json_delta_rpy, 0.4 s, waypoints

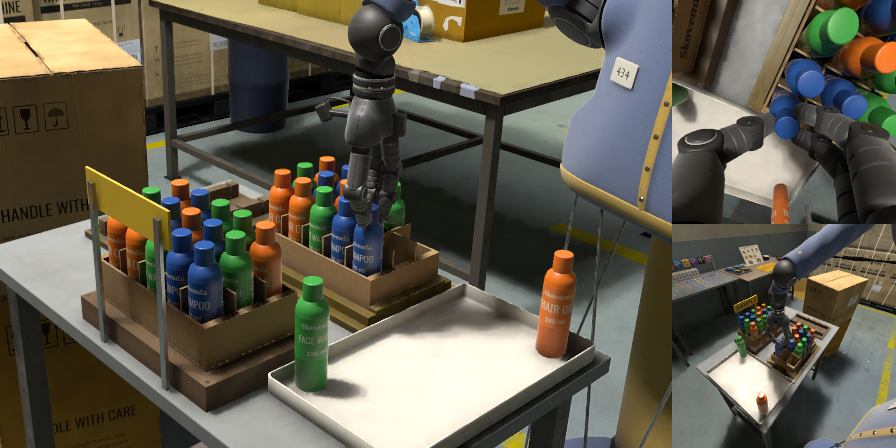R 654 -26 177, -2 -1 -100, -78 -62 2, 16, tips 0 -20 177, 15 19 178, -15 18 178. Base. Camera 1288 1064 706, -43 -81 -40, -89 46 3

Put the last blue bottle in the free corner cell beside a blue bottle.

{"arm": {"position": {"x": -0.5, "y": 0.2, "z": -3.6}, "rotation": {"roll": 0.1, "pitch": -0.1, "yaw": 0.0}, "grip": 0.01, "thumb": {"thumb_x": 0.0, "thumb_y": 8.3, "thumb_z": -3.2}, "index": {"index_x": 0.0, "index_y": -6.7, "index_z": -2.0}, "middle": {"middle_x": 0.0, "middle_y": -7.6, "middle_z": -2.1}}}
